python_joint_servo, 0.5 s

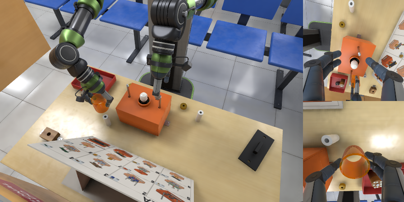R joints 0 14 63 40 -77 84, 536 -152 68, 0 -2 -100, -7 -100 2, 50, tips 0 -33 144, 12 34 146, -12 34 146. L joints -19 0 103 -13 -67 -159, 503 93 205, -3 -1 -100, 100 1 -3, 59, tips 0 38 145, 12 -37 147, -12 -38 146. Torso joints 805. Base. Camera 888 181 693, -54 -17 -82, -27 96 -2
right.servo_j([-0.006, 0.238, 1.093, 0.701, -1.338, 1.470])
right.gripper.move(0.050)
right.move_thumb(0.000, -0.033, 0.144)
right.move_index(0.012, 0.034, 0.146)
right.move_middle(-0.012, 0.034, 0.146)
left.servo_j([-0.338, -0.004, 1.800, -0.222, -1.165, -2.771])
left.gripper.move(0.059)
left.move_thumb(0.000, 0.038, 0.145)
left.move_index(0.012, -0.037, 0.147)
left.move_middle(-0.012, -0.038, 0.146)
torso.move(0.805)
base.move(0.000, 0.000, 0.000)

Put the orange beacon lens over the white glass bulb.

right.servo_j([-0.149, 0.203, 1.570, 0.680, -1.695, 1.737])
right.gripper.move(0.035)
right.move_thumb(0.000, -0.010, 0.138)
right.move_index(0.012, 0.013, 0.141)
right.move_middle(-0.012, 0.013, 0.141)
left.servo_j([-0.047, -0.085, 1.644, -0.242, -0.974, -2.705])
left.move_index(0.012, -0.038, 0.147)
